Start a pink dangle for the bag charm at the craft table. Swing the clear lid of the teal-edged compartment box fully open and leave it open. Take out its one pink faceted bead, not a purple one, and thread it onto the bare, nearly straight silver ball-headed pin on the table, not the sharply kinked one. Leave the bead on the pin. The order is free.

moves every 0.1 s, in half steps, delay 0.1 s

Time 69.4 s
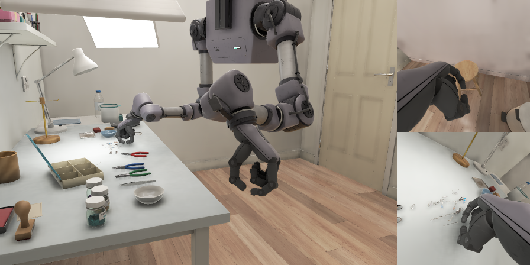C514 R415593580500600500415500553000t516535608i522557610m505544574r489540566l473537560e509551603 L524564382470593477414485550003t515467608i522440609m505457574r489460566l473462560e570539464

hold
R496500502502496501500
R490500502502492501500
R489502504500490503500
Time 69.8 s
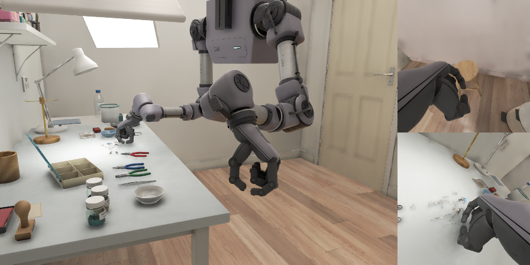C514 R414593580500600501414500550000t516535608i522557610m505544574r489540566l473537560e508551604 L524564382470593477414485550003t515467608i522440609m505457574r489460566l473462560e570539464

R489504504500492503500
R493508502500494500500
R497508500
R499508502
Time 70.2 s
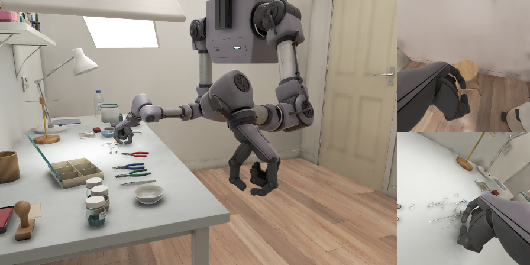C514 R412594581499600500411499546000t516535608i522557610m505544574r489540566l473537560e508551606 L524564382470593477414485550003t515467608i522440609m505457574r489460566l473462560e570539464

R500506500
R500504500
hold
R500502500
hold
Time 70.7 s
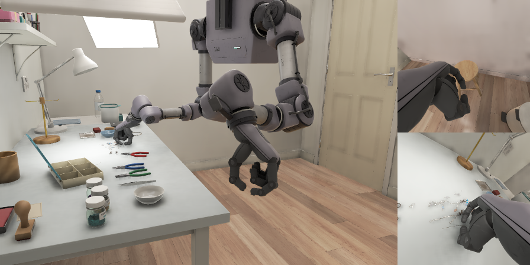C514 R412595581499600500412499547000t516536608i522556609m505544574r489540566l473537560e508551606 L524564382470593477414485550003t515467608i522440609m505457574r489460566l473462560e570539464

hold
Rt500503500i500497500
Rt500504500i500495500
hold
Rt500503500i500496500
Rt500503500
hold
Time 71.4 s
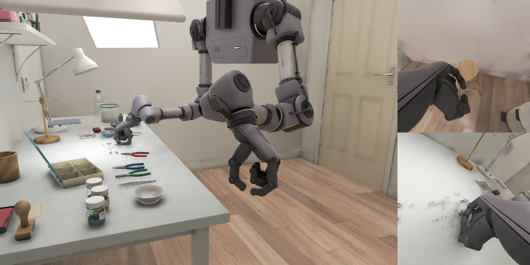C514 R412595581499600500412499547000t516540608i521551609m505544574r489540566l473537560e508551606 L524564382470593477414485550003t515467608i522440609m505457574r489460566l473462560e570539464

Rt500499500
Rt500502499i500497498m500500499r500500499l500500499
Rt501503498i500496497m500500497r500500497l500500497
Ri500496498
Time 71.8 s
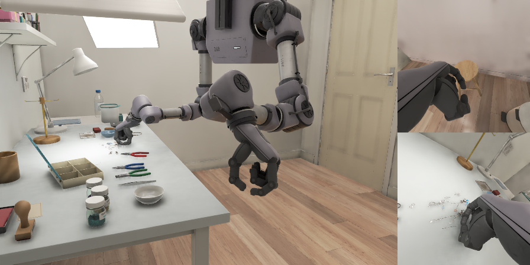C514 R412595581499600500412499547000t516540608i521550609m505544573r489540565l473537558e508551606 L524564382470593477414485550003t515467608i522440609m505457574r489460566l473462560e570539464

Rm500500497r500500497l500500497
Rm500500497r500500497
Rm500500497r500500497l500500498
Rm500500497r500500497l500501498
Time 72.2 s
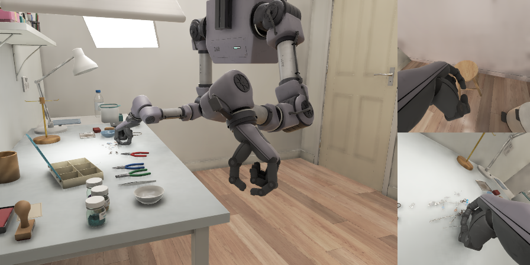C514 R412595581499600500412499547000t516540607i521550609m505544569r489540561l473537555e508551606 L524564382470593477414485550003t515467608i522440609m505457574r489460566l473462560e570539464

Rm500500497r500501497
R500500500m500500497l500501498
R500496500
R500492500m500501498r500501499l500501499
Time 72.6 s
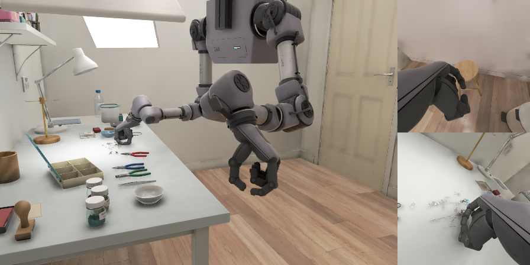C514 R412595581499600500412499547000t516540607i521550609m505544566r488541558l473538553e508551606 L524564382470593477414485550003t515467608i522440609m505457574r489460566l473462560e570539464

R502486501
R504480501
R509476502
R510476504
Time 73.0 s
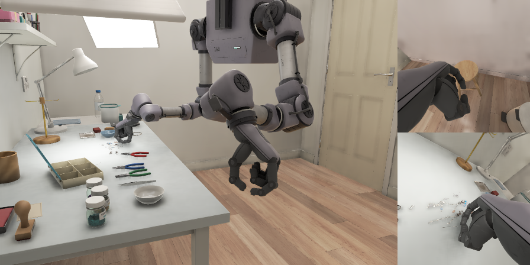C514 R412591581499600500412499547000t516540608i521550609m505545564r488542557l472539552e508551606 L524564382470593477414485550003t515467608i522440609m505457574r489460566l473462560e570539464

R509480505
R506486502
hold
hold
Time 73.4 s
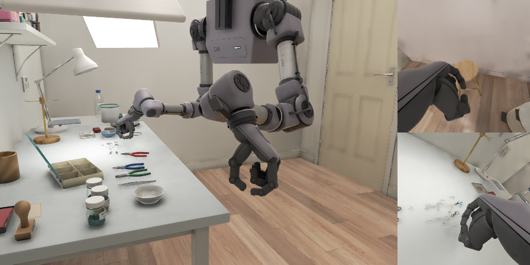C514 R414588582499600500411499547000t516540608i521550609m505545564r488542557l472539552e509551606 L524564382470593477414485550003t515467608i522440609m505457574r489460566l473462560e570539464

hold
R500492500
R500482500500498500500
R500474497500494500500
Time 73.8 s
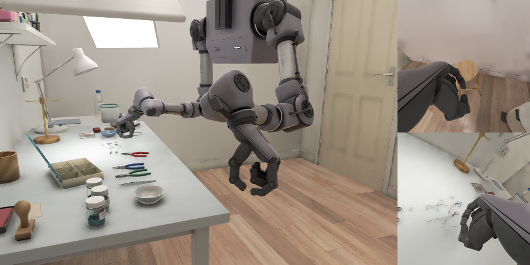C514 R414586582499600500411499546000t516540608i521550609m505545564r488542557l472539552e509551606 L524564382470593477414485550003t515467608i522440609m505457574r489460566l473462560e570539464

R500472494500486500500
R499474492497478500500
R501478490497472500500
R502482489497466500500
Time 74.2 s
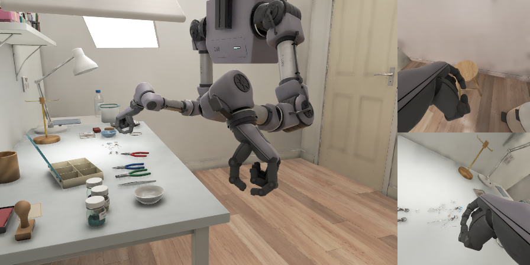C514 R414580579499600499404499529000t516540608i521550609m505545564r488542557l472539552e509551608 L524564382470593477414485550003t515467608i522440609m505457574r489460566l473462560e570539464

R502484486496466502500
R502482486497466503500
R503482484498466506500
R506484484498468506500
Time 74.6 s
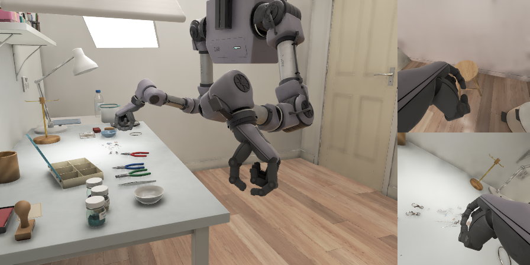C514 R415576576497600497400497506000t516540608i521550609m505545564r488542557l472539552e510551613 L524564382470593477414485550003t515467608i522440609m505457574r489460566l473462560e570539464

R506484484498468506500
R506482484496466507500
R507482482498466509500
R507484482498468509500
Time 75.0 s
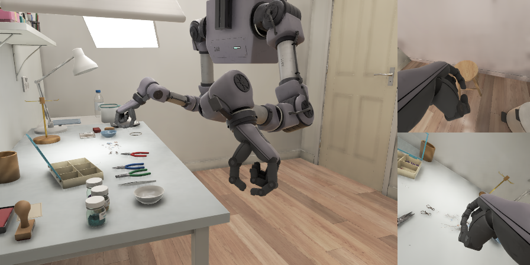C514 R416573573492600494402491481000t516540608i521550609m505545564r488542557l472539552e512550618 L524564382470593477414485550003t515467608i522440609m505457574r489460566l473462560e570539464

R509484481496470510500
R510482482497470513500
R511484481497468513500
R511484481497470513500
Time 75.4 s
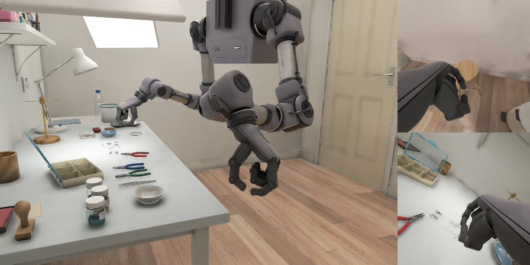C514 R418568568484598489412481456000t516540608i521550609m505545564r488542557l472539552e513548623 L524564382470593477414485550003t515467608i522440609m505457574r489460566l473462560e570539464

R510484482497472513500
R509488487496478510500
R507492492498486506500
R504496495499494504500
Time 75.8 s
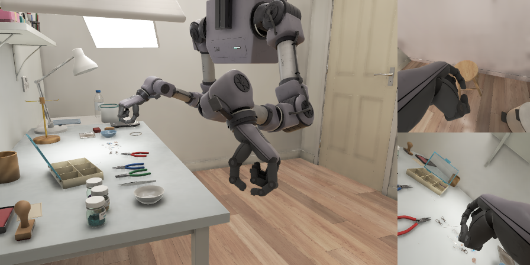C514 R419566565479597485420475445000t516540608i521550609m505545564r488542557l472539552e514547628 L524564382470593477414485550003t515467608i522440609m505457574r489460566l473462560e570539464

R501500498499498502500
hold
hold
hold
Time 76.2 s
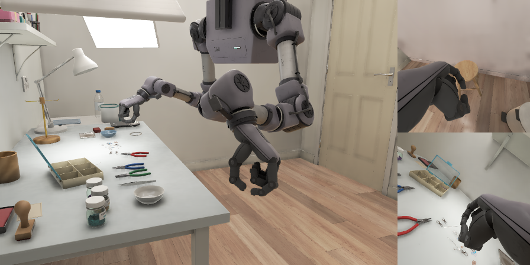C514 R419566565479597485421474444000t516540608i521550609m505545564r488542557l472539552e514547628 L524564382470593477414485550003t515467608i522440609m505457574r489460566l473462560e570539464

hold
B500497499
B498489495
R499498502 B496478489
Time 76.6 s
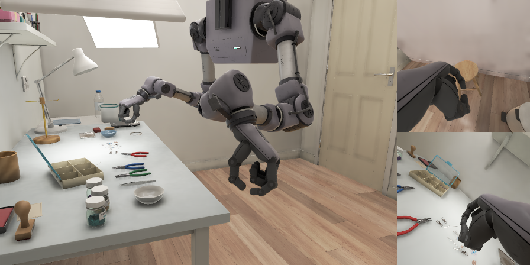C514 R419566568479597485420474445000t516540608i521550609m505545564r488542557l472539552e514547630 L521564384470593477415485551003t515467608i522440609m505457574r489460566l473462560e569539466

B494467483
B491457479
B489448474
B488442471
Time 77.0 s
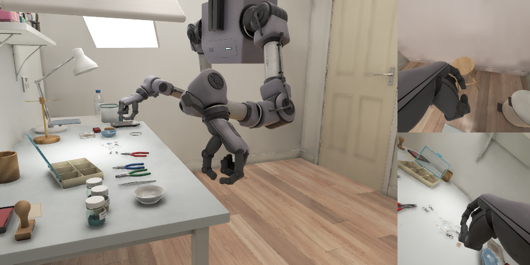C514 R412566591478597486417474450000t516540608i521550609m505545564r488542557l472539552e511547648 L504564402469593479418485555003t515467608i522440609m505457574r489460566l473462560e555539481

B488439469
B488438469
B489437469
B490440470
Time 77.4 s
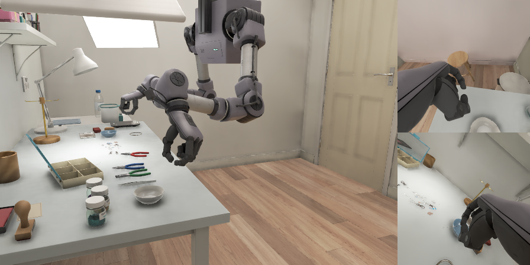C514 R404566635477597489413474459000t516540608i521550609m505545564r488542557l472539552e509547677 L475564437467593483424485564003t515467608i522440609m505457574r489460566l473462560e537539506

B491444472
B492450475
B493459480
B495469485
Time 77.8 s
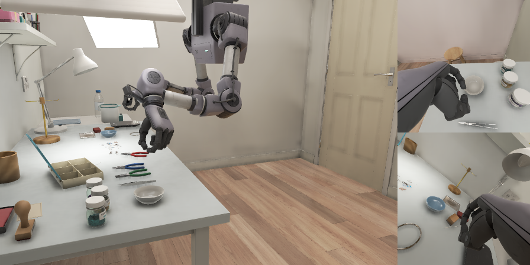C514 R400566664476597490410474465000t516540608i521550609m505545564r488542557l472539552e508547700 L457565461466593485429485569003t515467608i522440609m505457574r489460566l473462560e523539528

B497481490
B499492495
hold
hold
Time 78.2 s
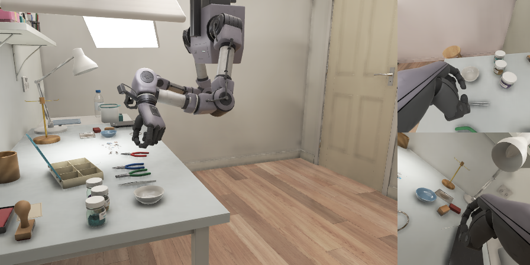C514 R400566668476597491409474467000t516540608i521550609m505545564r488542557l472539552e508547705 L454564465466593485430485570003t515467608i522440609m505457574r489460566l473462560e520539533

hold
hold
hold
hold
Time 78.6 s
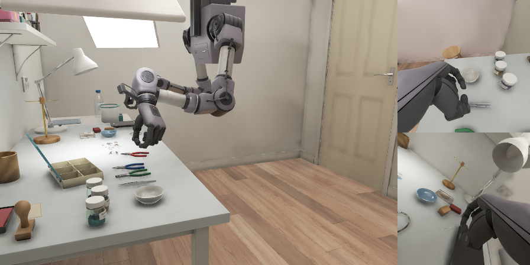C514 R400566668476597491409474467000t516540608i521550609m505545564r488542557l472539552e508547705 L455564465465593486430485570003t515467608i522440609m505457574r489460566l473462560e520539532

L500510500
L500522500
L499538502
L497552500
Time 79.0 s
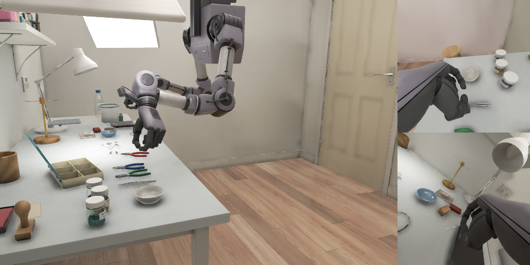C514 R400566668476597491409474467000t516540608i521550609m505545564r488542557l472539552e508547705 L454569465466593486430485570003t515467608i522440609m505457574r489460566l473462560e520540534

L497560500
L498560499
L498556499
L499554502
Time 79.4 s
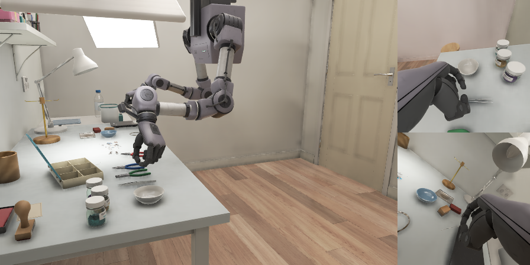C514 R400566668476597491409474467000t516540608i521550609m505545564r488542557l472539552e508547705 L454582465466593486430485570003t515467608i522440609m505457574r489460566l473462560e519541538

L499540502
L500528500
L500514500
hold
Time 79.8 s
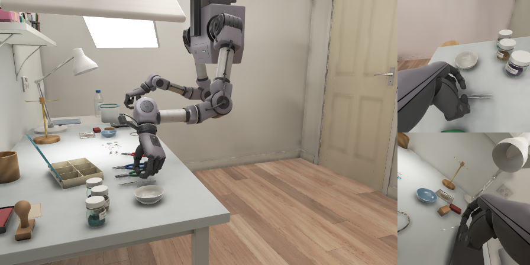C514 R400566668476597491409474467000t516540608i521550609m505545564r488542557l472539552e508547705 L454589465465593486430485570003t515467608i522440609m505457574r489460566l473462560e518542540

hold
hold
hold
hold
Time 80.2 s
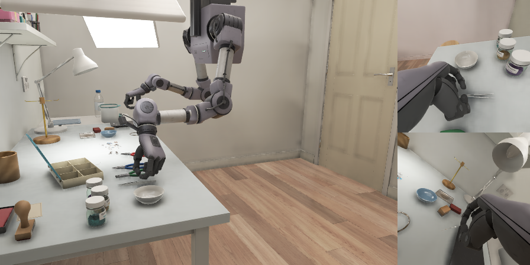C514 R400566668476597491409474467000t516540608i521550609m505545564r488542557l472539552e508547705 L454589465465593486430485570003t515467608i522440609m505457574r489460566l473462560e518542540

L500500497
hold
hold
hold
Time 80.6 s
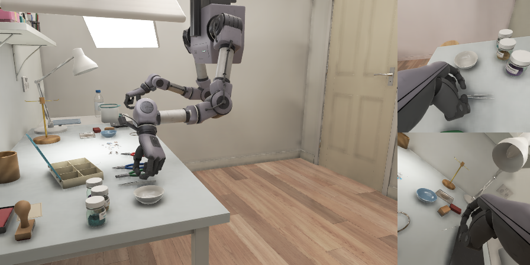C514 R400566668476597491409474467000t516540608i521550609m505545564r488542557l472539552e508547705 L454589464465593486430485570003t515467608i522440609m505457574r489460566l473462560e518542539

L502504501
L502510501
L502516504
L502518504
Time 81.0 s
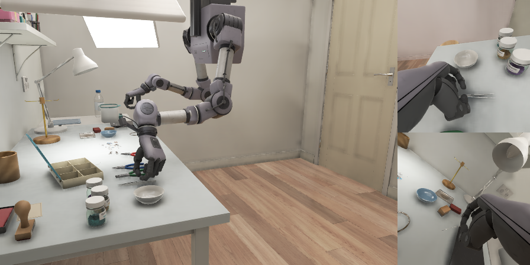C514 R400566668476597491409474467000t516540608i521550609m505545564r488542557l472539552e508547705 L454591465465593486430485570003t515467608i522440609m505457574r489460566l473462560e518542540

L502518501
L500514500
L500508500
L500504500
